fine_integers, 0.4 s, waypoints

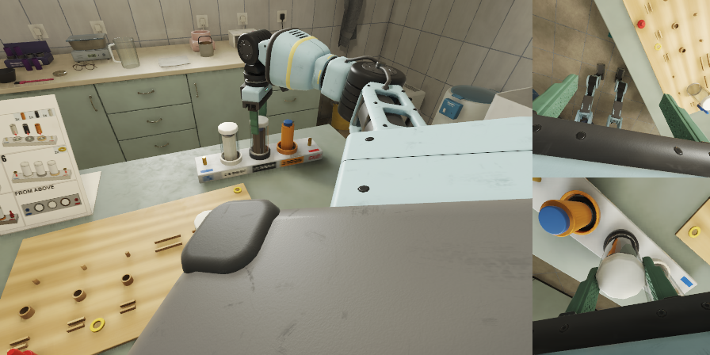R 380 -718 138, -1 0 -100, -2 100 0, 55. L 431 -34 317, 0 0 -100, 0 -100 0, 110. Base. Head -70 40. Camera 125 -80 511, 26 -72 -64, -94 -34 0
37969,-71764,13829,376,-31278,-31,5549,43081,-3388,31739,-31408,3,5,11000,0,0,0,-12213,6954

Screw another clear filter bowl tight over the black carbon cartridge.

38162,-71772,13927,9976,-29660,27,7049,43084,-3391,31770,-31408,3,5,11000,-13,16,-2,-12201,6956
